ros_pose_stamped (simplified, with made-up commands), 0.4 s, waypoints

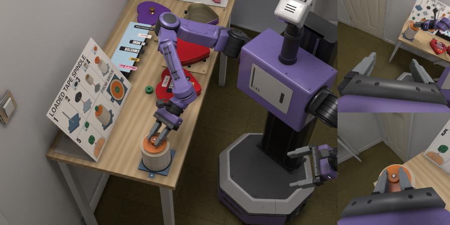R 603 -148 151, 82 7 -56, 9 -100 0, 29. L 421 322 307, 50 -61 -61, -72 -69 10, 94. Base. Camera 1134 616 1524, -38 -48 -79, -74 67 -4
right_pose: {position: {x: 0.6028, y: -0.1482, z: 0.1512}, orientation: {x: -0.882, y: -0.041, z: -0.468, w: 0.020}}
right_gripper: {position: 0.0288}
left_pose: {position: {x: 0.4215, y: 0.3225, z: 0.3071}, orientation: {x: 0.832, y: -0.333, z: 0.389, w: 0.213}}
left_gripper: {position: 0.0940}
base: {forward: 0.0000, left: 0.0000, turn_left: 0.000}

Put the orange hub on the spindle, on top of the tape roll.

right_pose: {position: {x: 0.6029, y: -0.1481, z: 0.1431}, orientation: {x: -0.882, y: -0.042, z: -0.469, w: 0.020}}
right_gripper: {position: 0.0000}
left_pose: {position: {x: 0.4213, y: 0.3225, z: 0.3072}, orientation: {x: 0.832, y: -0.333, z: 0.389, w: 0.213}}
